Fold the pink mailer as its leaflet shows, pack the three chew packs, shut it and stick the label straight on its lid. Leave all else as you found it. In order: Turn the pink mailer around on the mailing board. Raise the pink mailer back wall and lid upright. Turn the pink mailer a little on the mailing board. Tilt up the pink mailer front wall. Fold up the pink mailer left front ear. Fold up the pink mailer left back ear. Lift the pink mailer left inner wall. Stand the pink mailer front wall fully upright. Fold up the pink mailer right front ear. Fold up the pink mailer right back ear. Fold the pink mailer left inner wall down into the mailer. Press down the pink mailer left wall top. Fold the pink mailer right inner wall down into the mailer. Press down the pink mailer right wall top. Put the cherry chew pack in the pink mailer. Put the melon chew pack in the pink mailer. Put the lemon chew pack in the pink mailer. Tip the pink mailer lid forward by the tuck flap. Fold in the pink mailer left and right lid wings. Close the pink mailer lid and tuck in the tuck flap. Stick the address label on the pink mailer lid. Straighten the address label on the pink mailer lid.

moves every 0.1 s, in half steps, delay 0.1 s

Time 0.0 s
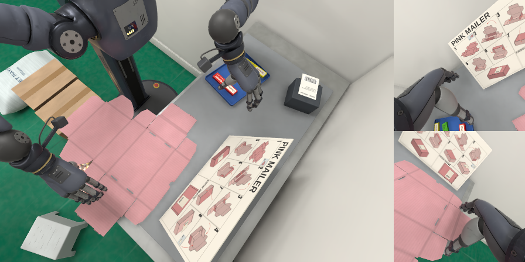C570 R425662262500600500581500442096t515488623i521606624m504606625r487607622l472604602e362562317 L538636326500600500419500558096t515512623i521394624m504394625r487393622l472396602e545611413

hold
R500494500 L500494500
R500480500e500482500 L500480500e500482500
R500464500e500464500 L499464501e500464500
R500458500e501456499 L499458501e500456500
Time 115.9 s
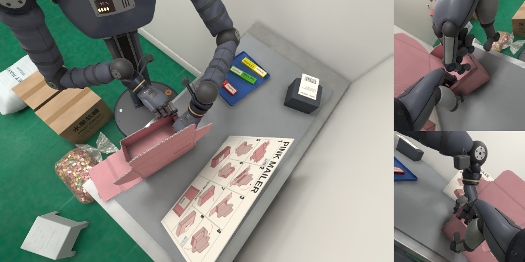C570 R480671327531593479577462448025t516517607i516569612m506544574r490540566l478539560e372670353 L499685311515599493580492560004t515461622i521443624m503442625r487441621l472442609e538650399

R433472439498478510500i500508496 L501522499t499500500i500499500m500499500r500499500l500499500
R431492428498474510500i500508497 L501520499t500501500i500498500m500498500r500498500l500498500
R432498426498472510500 L501516499t500502500i500497500m499497500r500497500l500496500
R435498427498472510500 L500504500t500502499i500496500m500496500r500496500l500496500
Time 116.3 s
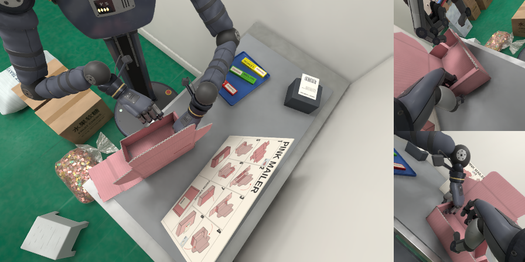C570 R467665316528594481585466459028t516517607i516575608m506544574r490540566l478539560e360663340 L499686311515599494580491560007t514464622i521442624m504441624r487440621l472441609e538651399

R438498427497472508500 L500498503t500500499i500499500m500499500r500498500l500499500
R441500424497472508500 L500494503t500510501i500490501m500490501r500490500l499488500
R444500421498472510500 L501492501t500517502i500485501m500485501r500489501l500484500
R444500419498472510500 L500464500r500489501
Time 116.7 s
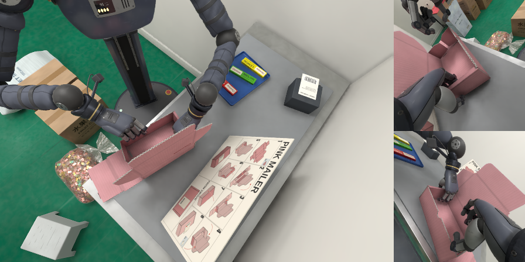C570 R452665298525596484594472482029t516517607i517577608m506544574r490540566l478539560e339639322 L498686311515599494580491560020t514469622i521434625m503434625r487433621l472432609e538650399

R444502419497472508500 L499424501t500510501i500492500r500492500l501492500
R443502420497472508500 L487406501500490503500t501505501i500497500l500497500
R444502421495472510500 L469418495501474507500
R445510423495470510500 L451446484501460510500
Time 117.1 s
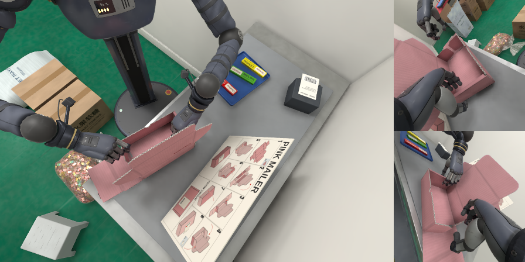C570 R440665280521597486598479502029t516517607i517577608m506544574r490540566l478539560e334627316 L497671311514599495576492564045t515483624i521423625m503423625r487423621l473421609e539647394

R447524424497470508500 L442474477501452513500
R455546431497472508500 L442506477502448514500
R465570443495474510500 L450530480502446514500
R473586452497480508500 L468556488501452513500
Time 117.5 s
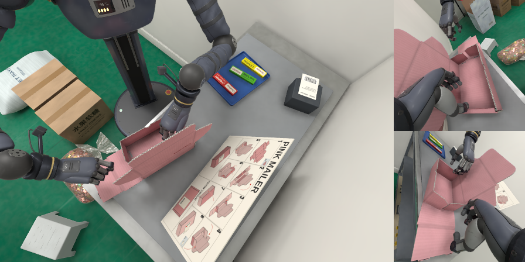C570 R429672265518598487596485523029t516517607i517577608m506544574r490540566l478539560e340629313 L485667307506600500549497587046t515484624i521423625m503423625r487422621l472420609e529653390

R476590455 L488580495499466508500
R484568466 L499588501500482506500
R492532485 L501580501499492501500
L501560501
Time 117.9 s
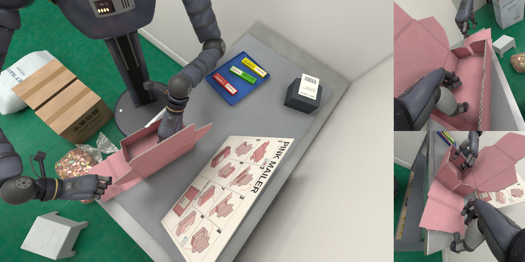C570 R425688256516598488595488529029t516517607i517577608m506544574r490540566l478539560e346634312 L482683306500600501529499596046t515484624i521423625m503423625r487422621l472420609e523660397

L500536503
L499522501
L501526501m501499500
L501530501
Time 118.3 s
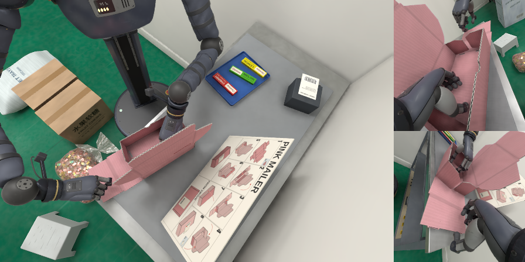C570 R425688257516598487595488529029t516517607i517577608m506544574r490540566l478539560e346634312 L481688306500600499529501596046t515484624i521423625m503424625r487422621l472420609e523660398

hold
Li500498501
Lt501498501
Lt501497501m500498501
R502510496 Lm500499501
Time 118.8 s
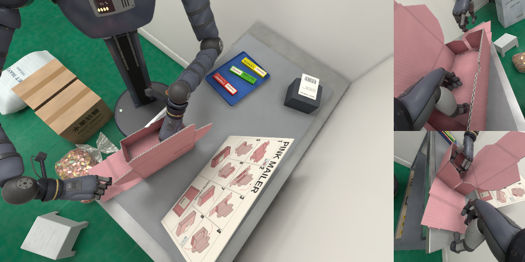C570 R425688257516598487595488529029t516517607i517577608m506544574r490540566l478539560e346634312 L481688305500600499529501596047t515485624i521424625m504422625r487422621l472420609e523660398

R502522496 Li500497500
R503530497 Lt501497500i500497500
R501532499 Lt501496500i500496500
R506524500 Lm499500500
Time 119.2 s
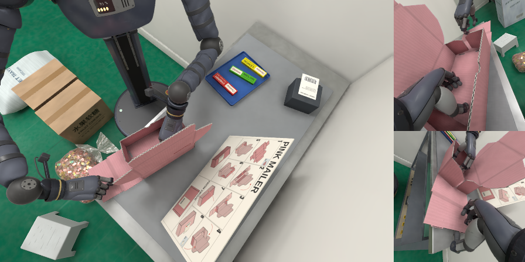C570 R425693257516598487595488529029t516517607i517577608m506544574r490540566l478539560e347636313 L481688305500600500529500596047t515485624i521424625m504422625r487422621l472420609e523660398

R512512505
R517506507i499501501
R517506507i499502501 Lt502495501m500501500
R513504502i499503501 Li501498501
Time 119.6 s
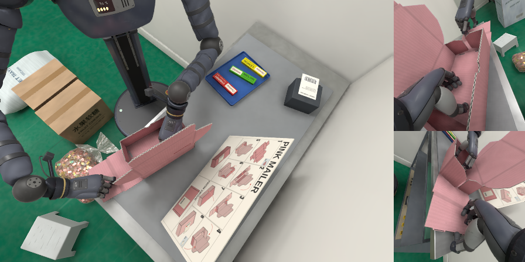C570 R426693258516598487595488529029t516516607i516575607m506544574r490540566l478539560e347637313 L481688306500600500529500596047t514485624i521423625m504422625r487422621l472420609e523660398

R508500501
R506492500505500493500 Lt502495500
R504482499507500481500t500501500i499502501
R504474499509500474500t501502499i500499500
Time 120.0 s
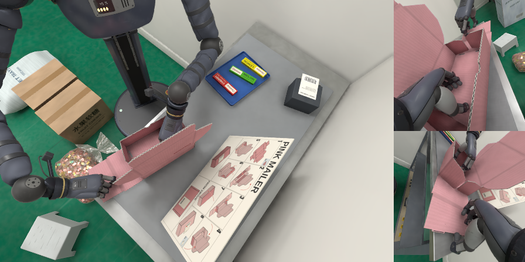C570 R427691258522597489594482529031t515515607i516578608m506544574r490540566l478539560e347637314 L481688305500600500529500596047t515485625i521423626m504423625r487422621l472420609e523660398

R507472499512500474500i500499500 Lt502494499
R508472501516498475500
R510472502518498476500
R510480502513498481500 Lt502493500
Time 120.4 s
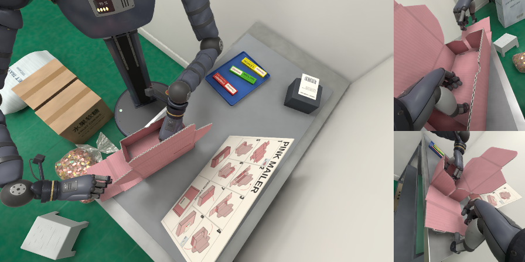C570 R427685259539592499589462526030t516516607i516578608m506544574r490540566l478539560e347639315 L481688305500600499529501596047t515485624i521423626m504423625r487422621l472420609e523660398

Li500497500
R508500501503498497500 Lt502492500
Rt501502500
Lt503492500
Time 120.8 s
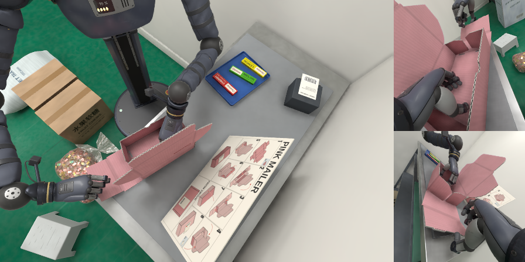C570 R427683259543590501587458526029t516516607i516578608m506544574r490540566l478539560e348639315 L481688306500600499529500596047t515485624i521422625m504423625r487422621l472420609e523660398

hold
R513492502506498495500
R519474507515496490500t502502499 Lt503492500
R528464513519494486500 Li500498500m500499500
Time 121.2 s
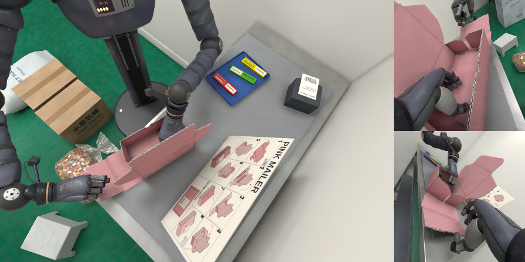C570 R428680260546589505585454525029t515516607i516578608m506544574r490540566l478539560e349639314 L481688306500600500529500596047t515485624i521422625m504423625r487422621l472420609e523660398

R534466518521492484500 Lt503491500
R534480518515494487500
R533496516t501501500i500499500 Li500499501
R523508511 Li500500501
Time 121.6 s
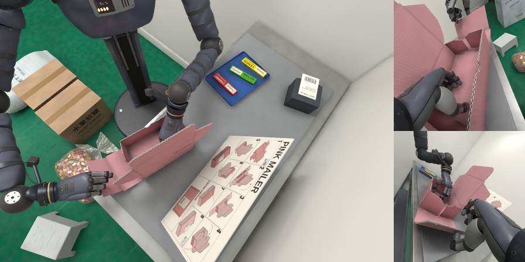C570 R435675264553584516580445524027t517518606i516577608m506544574r490540566l478539560e352641314 L482688306500600500529500596047t515484624i521421625m504422625r487422621l472420609e523660398

R512516505
R504516499501500501500t500501500i500499499 Lm500501500
R502514496501500504500t500505499i501495498m500500498r500500498l500500499
R499510493500500506500t500508499i501492498m500500497r500500497l501500497
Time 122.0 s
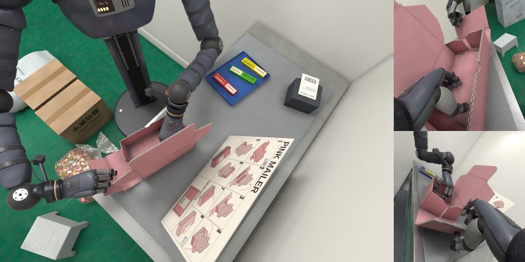C570 R436678265552584516581446524026t516519606i516575607m506544574r490540566l478539559e353642314 L481688306500600499529500596047t515484625i521422626m504423625r487422621l472420609e523660398

R496508493498500504500t501511498i502490497m500500497r500500497
R496508493498500504500t501507499i501495499m500500497r500500497l501501497 Li500501500
R498508494500500506500t501507498i500497499m500500497r500500497l501501497e493490495 Lt503491499
R499506496500500506500t501503500i500501501m500500497
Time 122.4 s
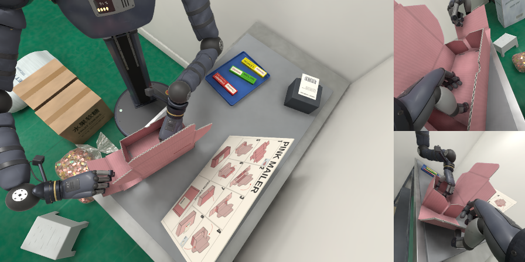C570 R434679265549586515582449525016t516524605i518567605m506544570r490540563l479540556e352641314 L481688306500600499529500596047t515484625i521422626m504423625r487422621l472420609e523660398

R496506496498500504500t501505499i500499500m500500497r500500497l500500498
R496508496498500504500t501502500i500501501m500500497l500500498
R496508496500500506500t501504499i500499500m500500497r500501497l500500498 Lt504490499
R496506496500500506500t501501499i500501500m500500497l500501498 L503530503503500500500
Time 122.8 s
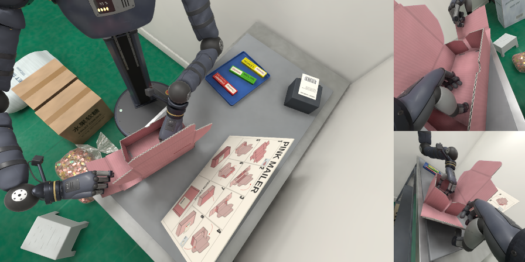C570 R433680264545588514584452526014t516526605i518567605m506544566r490541560l479540553e351640313 L481688305500600499529501596047t515485624i521422626m504423625r487422621l472420609e523660398

R496506496500500506500t501503499i500499499m500500497r500501497l500501498
R495506494m500501498
R495506494498502504500t502510498i501492499r500501498l500501499 Lt503490499
R495506494500502506500i501492499m500501499l500501499
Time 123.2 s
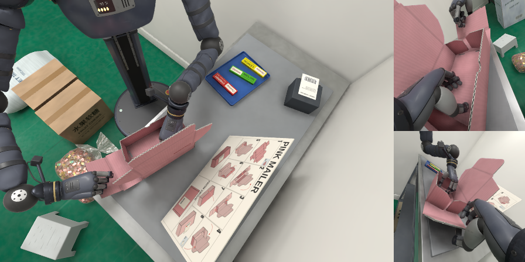C570 R432681264543590513586455526011t516529605i518565605m506544563r490542557l478541551e351639313 L482688306500600500529501596047t515484624i521422626m504423625r487422621l472420609e523660398

R495506494500500506500t502509497i501493499r500501499
Rt502509497i501495499 Lt503489499
Rt502509497i501496500
Rt502509497i501496500 Li499502499
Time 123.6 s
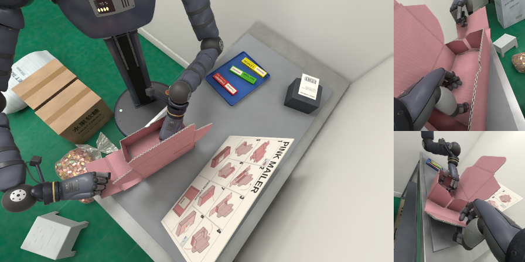C570 R431682263540591512587458526001t517534605i519556604m506545563r490543556l478542551e351638313 L482688306500600499529501596047t515484624i521422626m504423625r487422621l472420609e523660398

Rt502510496i500496500
Rt502510495i500496499 Lt503489500
Rt502511495i500496500 L501530501i500502500
R504502499t502511495 Lm500500501
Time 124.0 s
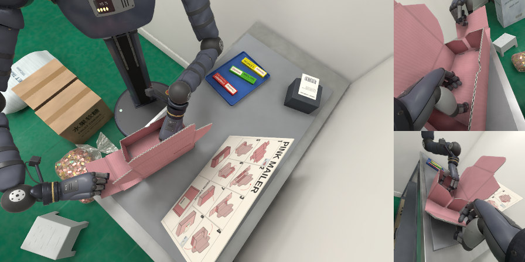C570 R430682263540591512587458526000t517536606i519553604m506545563r490543556l478542551e350638313 L482688306500600500529499596046t515484624i521423625m504423625r487422621l472420609e523660398

R510492502498500510500
R517476507494500524500i501497499 Lt503489499i500501501
R526462512492500531500
R533456516491500535500 Lm500499501
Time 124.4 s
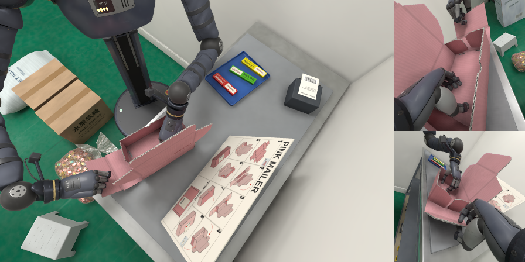C570 R432678264530595509591468528000t516536607i520552605m506545563r490543556l478542551e349636312 L482688305500600500529500596046t515484625i521424625m504423625r487422621l472420609e523660397

R538456519491502535500t503512493 Lt503488499
R544458523492502534500
R549460526492502531500
R556466530492500531500t503513492 Li501500500
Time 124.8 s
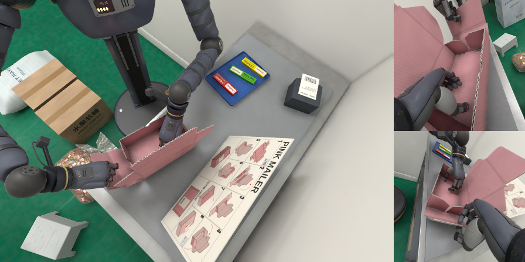C570 R439668270503600500596497529000t516535608i520550603m506545562r490543555l478542550e352628305 L482688306500600500529500596046t515484625i521423626m504423625r487422621l472420609e523660398

R548478524496500522500 Lm500499500
hold
R510502496r499500501
hold
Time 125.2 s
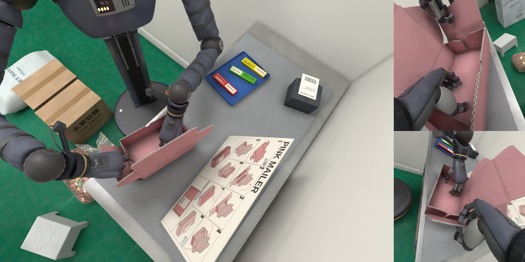C570 R444664274494600497595507529000t516535608i520551604m506545562r490543554l478542550e357627302 L482688306500600500529500596046t515483625i521422625m504422625r487422621l472420609e523660398

R502504493500500500500 L500504494
Lt502489498
L502504496t500500499
R503502500 Lt498508500
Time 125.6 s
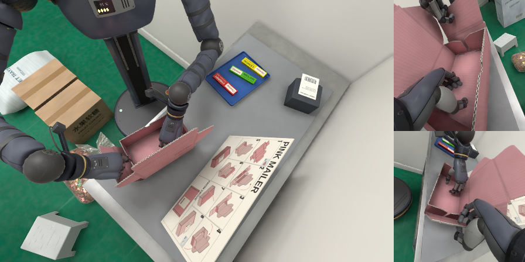C570 R444665273494600496595507529000t516535608i520551603m506545562r490544555l478542550e356627302 L482688305500600500529500596035t517473623i521425625m504423625r487422621l472420609e523660397

Lt498510501i500498500
R504502502 L501506501t498507501
R522496513502502509500 L500516503i500498500
R546488528502502517500 L498528507
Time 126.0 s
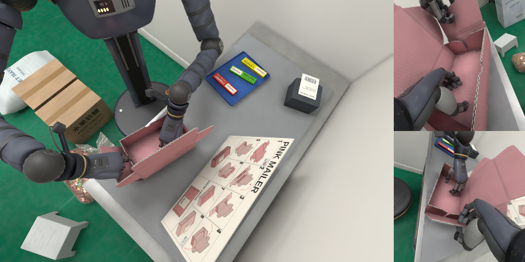C570 R445664274492600496595509529000t516535608i520551604m506545562r490544555l478542550e358627301 L482688305500600500529500596043t515482624i521424625m504423625r487422621l472420609e523660398

R563486538502502520500 L501532510t499503501i500497501
R566492538499502517500 L502532509
R564500537498502515500
R562508536501502513500 Lt501505501i500499500m500501500
